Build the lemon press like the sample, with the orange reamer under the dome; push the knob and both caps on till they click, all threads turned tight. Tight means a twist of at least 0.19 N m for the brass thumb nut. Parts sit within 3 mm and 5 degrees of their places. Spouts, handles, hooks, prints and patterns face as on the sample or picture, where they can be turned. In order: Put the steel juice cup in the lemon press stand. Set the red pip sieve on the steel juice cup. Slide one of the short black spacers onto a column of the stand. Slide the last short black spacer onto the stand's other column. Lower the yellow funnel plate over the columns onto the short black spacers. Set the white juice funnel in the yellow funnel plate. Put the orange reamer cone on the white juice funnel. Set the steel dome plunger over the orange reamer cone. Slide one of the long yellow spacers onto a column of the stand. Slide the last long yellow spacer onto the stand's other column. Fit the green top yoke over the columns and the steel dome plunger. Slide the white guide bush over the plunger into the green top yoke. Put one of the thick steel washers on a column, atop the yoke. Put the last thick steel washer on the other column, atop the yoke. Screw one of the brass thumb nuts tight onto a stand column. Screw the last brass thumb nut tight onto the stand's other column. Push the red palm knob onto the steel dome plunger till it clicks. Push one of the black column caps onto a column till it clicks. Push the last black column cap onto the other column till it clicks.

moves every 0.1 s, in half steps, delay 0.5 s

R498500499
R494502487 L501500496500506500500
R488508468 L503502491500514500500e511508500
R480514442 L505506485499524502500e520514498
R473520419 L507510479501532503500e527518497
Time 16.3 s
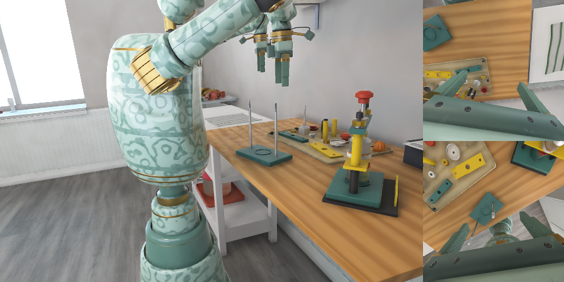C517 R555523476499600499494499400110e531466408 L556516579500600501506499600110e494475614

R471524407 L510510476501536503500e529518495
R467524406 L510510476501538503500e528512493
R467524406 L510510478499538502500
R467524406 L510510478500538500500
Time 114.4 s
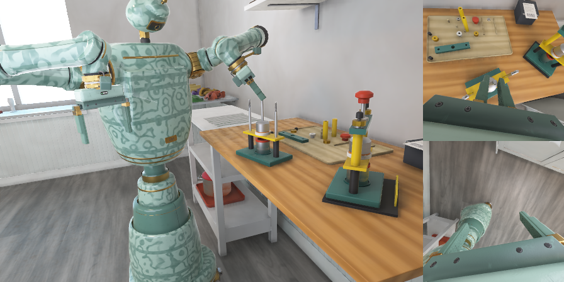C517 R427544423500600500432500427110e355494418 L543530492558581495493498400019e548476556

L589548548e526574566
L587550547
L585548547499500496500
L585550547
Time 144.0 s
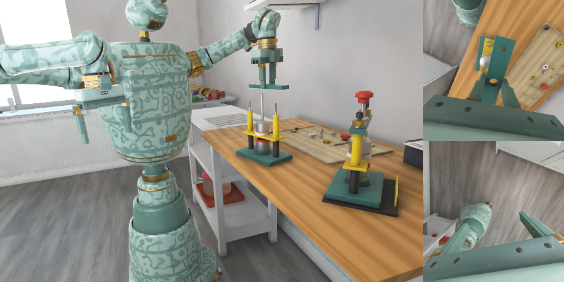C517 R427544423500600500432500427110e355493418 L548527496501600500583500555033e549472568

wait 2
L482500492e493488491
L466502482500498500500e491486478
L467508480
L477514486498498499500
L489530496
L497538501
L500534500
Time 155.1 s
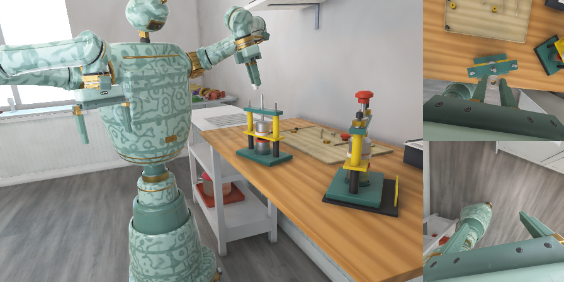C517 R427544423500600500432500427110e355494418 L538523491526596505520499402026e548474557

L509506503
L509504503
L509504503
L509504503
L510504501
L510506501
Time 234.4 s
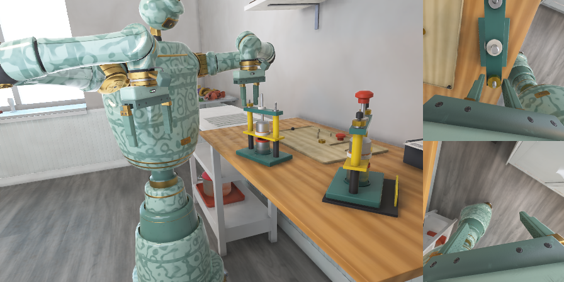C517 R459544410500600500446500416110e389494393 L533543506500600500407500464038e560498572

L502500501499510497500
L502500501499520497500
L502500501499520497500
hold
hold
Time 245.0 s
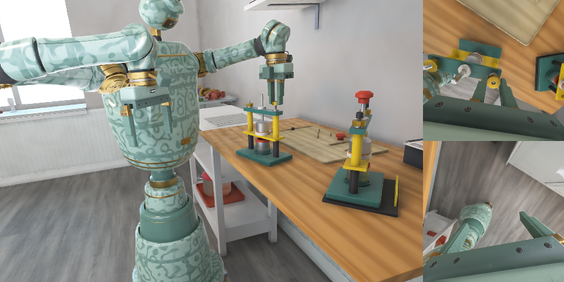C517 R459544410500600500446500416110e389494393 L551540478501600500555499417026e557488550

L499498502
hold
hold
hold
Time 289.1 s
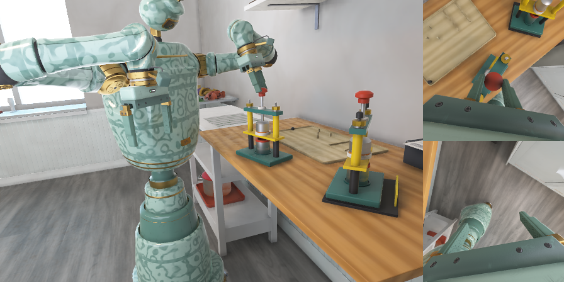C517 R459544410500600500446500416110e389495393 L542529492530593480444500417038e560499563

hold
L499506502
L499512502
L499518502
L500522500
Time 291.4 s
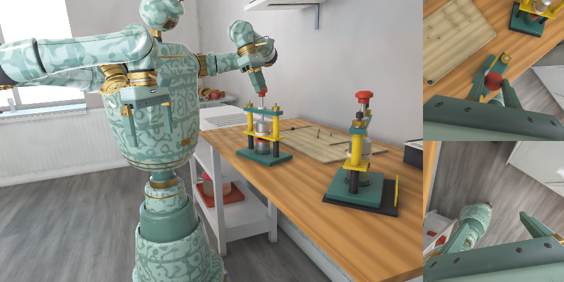C517 R459544410500600500446500416110e389495393 L542529492529594480444500417038e560498563

hold
hold
L497488503
L491466507
L472464524500498500473
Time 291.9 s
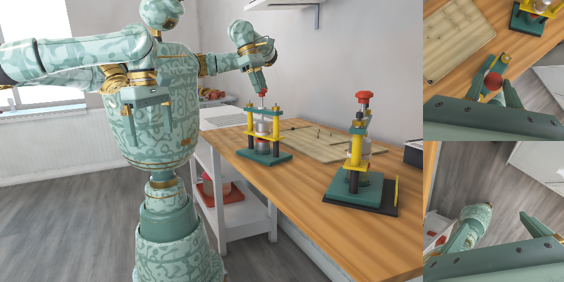C517 R459544410500600500446500416110e389495393 L542529492529594480444500417049e560498563

L445484549e497466522
L460510566503492503500
L513536572504482508500
L557552569505476510500
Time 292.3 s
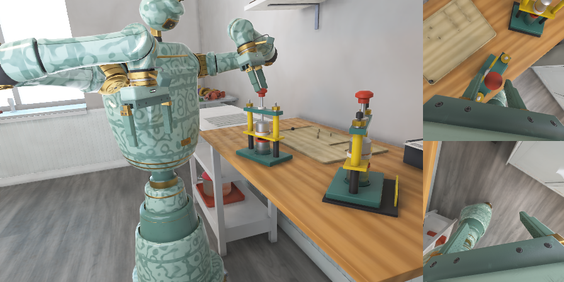C517 R459544410500600500446500416110e389495393 L542526492529594480444500417049e560495563

L576556562505474510500
L576552562506474508500
L570552567504474508500
L566554572504474508500
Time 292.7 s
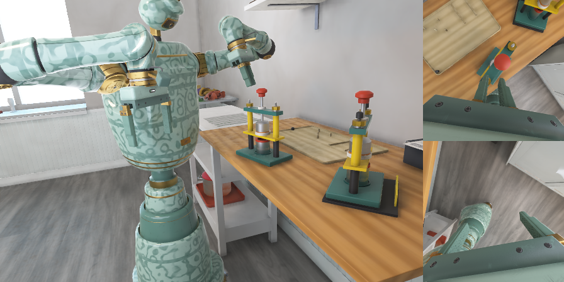C517 R459544410500600500446500416110e389494393 L536527504529594483450500413022e559492572

L564556577503474510500
L561554579503474510500
L558552577502474507500
L555552579502474507500
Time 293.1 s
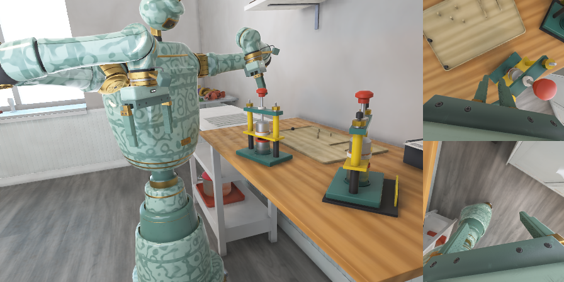C517 R459544410500600500446500416110e389494393 L552539518524597491467499405022e557503591

L554554581501474509500
L553554580501476509500
L553552580499474508500
L553552580499474508500
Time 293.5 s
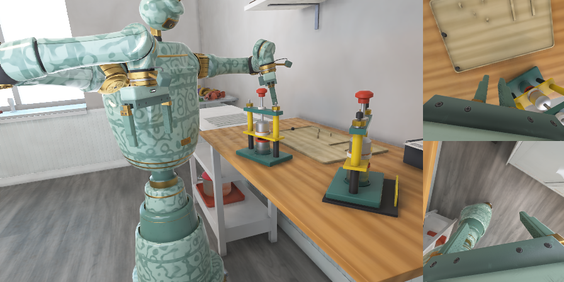C517 R459544410500600500446500416110e389494393 L565551535518598497486500401022e549509607

L553552580499474508500
L553552580499474508500
L551552579499476508500
L544546568497478508500
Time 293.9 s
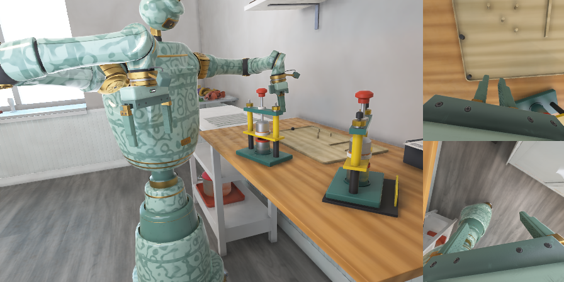C517 R459544410500600500446500416110e389494393 L577562553511599500505500400022e541510618

L536536555498482506500
L525524536499488504500
L512514519499494502500
L506506508500496500500
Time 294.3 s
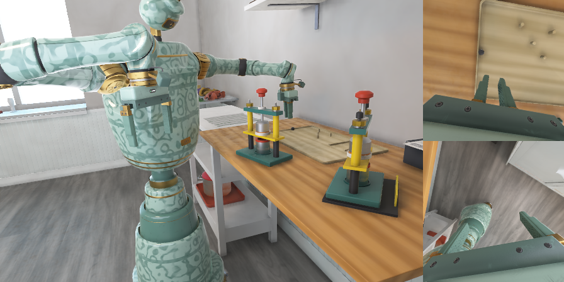C517 R459544410500600500446500416110e389494393 L588574570504600501524500403022e537510622

hold
hold
hold
hold
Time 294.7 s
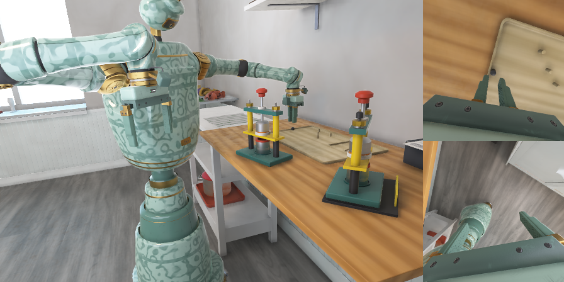C517 R459544410500600500446500416110e389494393 L594580579500600500533500406022e537511622

hold
L501516498
L501532496
L501536498
L500530500501502498500
L497518501
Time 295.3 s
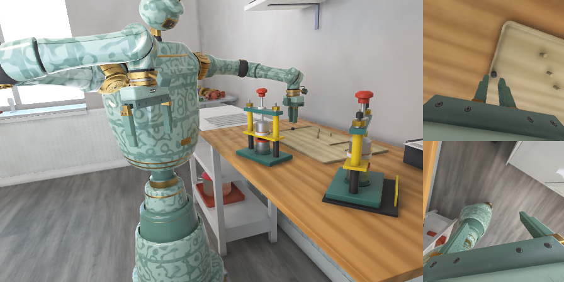C517 R459544410500600500446500416110e389494393 L594580579500600500534500406022e537512622

hold
hold
L500498500500500500478
hold
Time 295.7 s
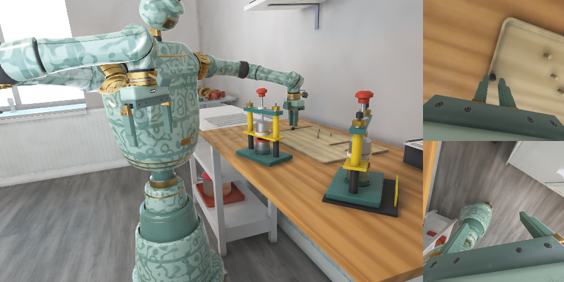C517 R459544410500600500446500416110e389494393 L595587579500600500534500406022e538514621

hold
hold
hold
hold
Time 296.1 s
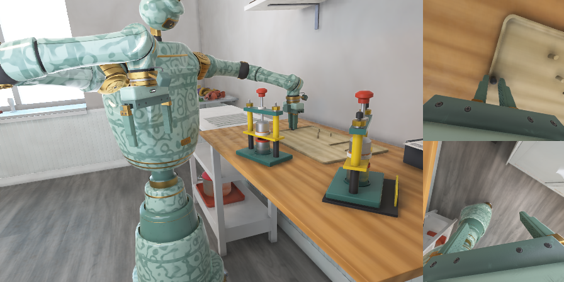C517 R459544410500600500446500416110e389494393 L594588579501600501533500406020e538514621

L497476497
L491452490
L471440469
L450440444
L440442430
L436444429
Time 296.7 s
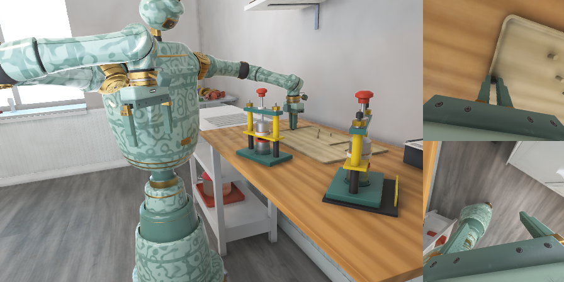C517 R459544410500600500446500416110e389494393 L594586579501600501533500406014e538513621

L434446428
L435446426
L437444427
L437444427
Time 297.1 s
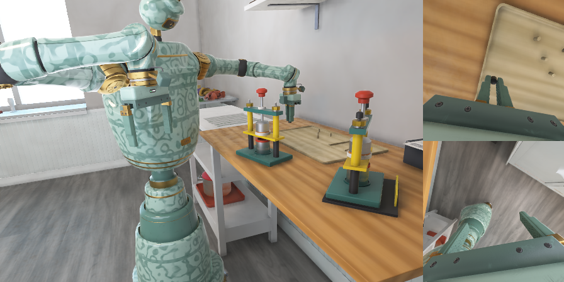C517 R459544410500600500446500416110e389494393 L586574568502600501534500406014e537510622

L434444428
L434446428499502502500
L437446427
L437444427
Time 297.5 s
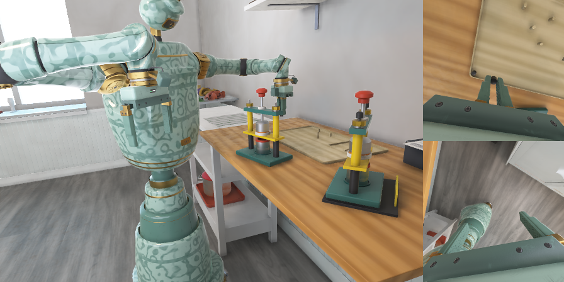C517 R459544410500600500446500416110e389494393 L572562553502600500534500406014e541511618

L437444427
L436446429
L434446428
L436444429499502502500
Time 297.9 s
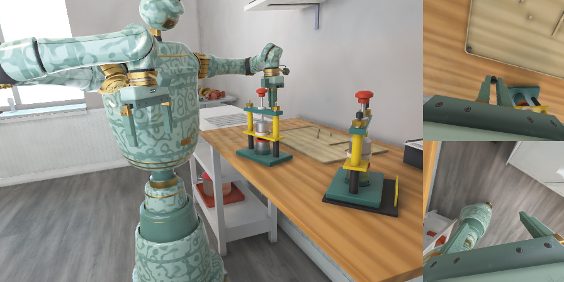C517 R459544410500600500446500416110e389494393 L558550537502600500533499406014e549509607

L436446429
L439454432
L451478447
L466502463
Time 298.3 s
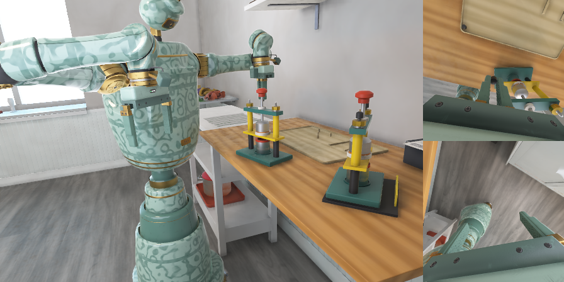C517 R459544410500600500446500416110e389494393 L545538521502600500533499406014e557501590

L483512481
L496512494
L499508502
hold
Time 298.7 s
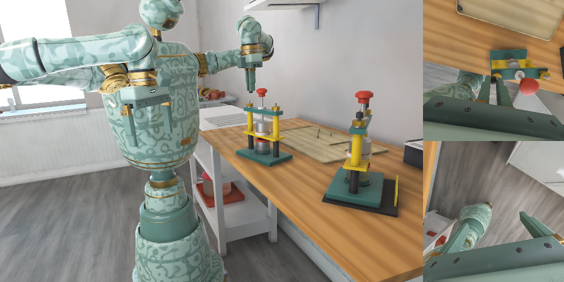C517 R459544410500600500446500416110e389494393 L532529507501600500532500405014e559491572

hold
hold
hold
hold
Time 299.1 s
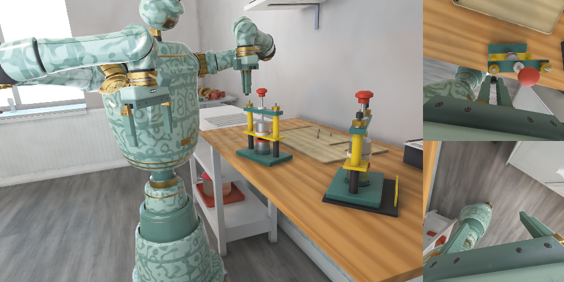C517 R459544410500600500446500416110e389494393 L530532505501600499532499405014e559492569

hold
L502502501
L506504502
L508506503
L507508505
L505508504
L503508503
L504510501
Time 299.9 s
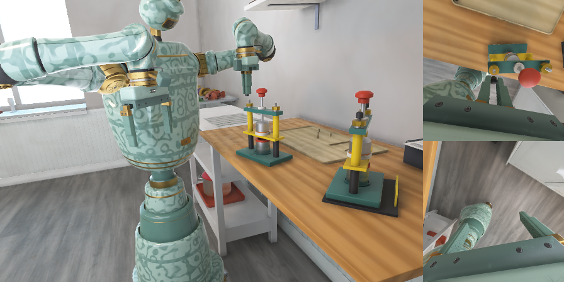C517 R459544410500600500446500416110e389494393 L531532505501600499532499405014e560493570

L504510501
L502510501
L499510502
L499510502
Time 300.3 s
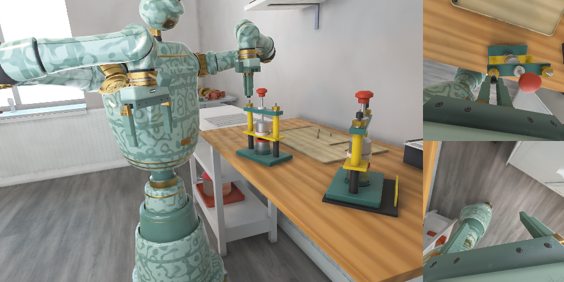C517 R459544410500600500446500416110e389494393 L532534505500600499532499405014e560495571

L500510500
L500512500
L500500500
hold
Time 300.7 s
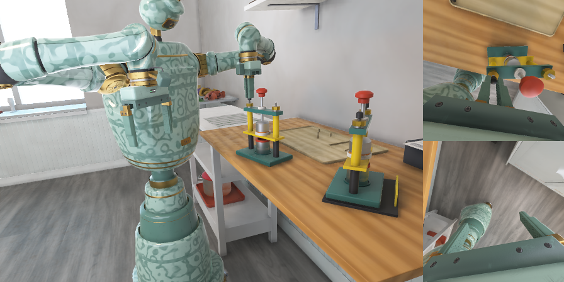C517 R459544410500600500446500416110e389494393 L533537506501600499532499405014e560497571

hold
hold
hold
hold
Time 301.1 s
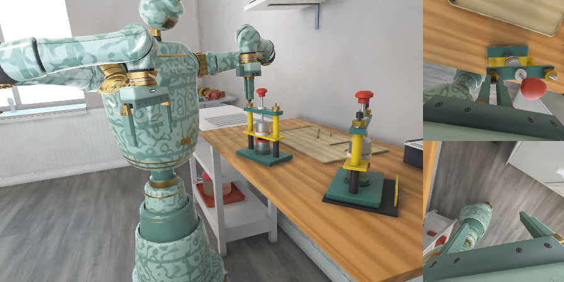C517 R459544410500600500446500416110e389494393 L533538506501600499532499405014e560497571

hold
hold
hold
L500496500
hold
hold
L500500500
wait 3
L500500500500500500510
hold
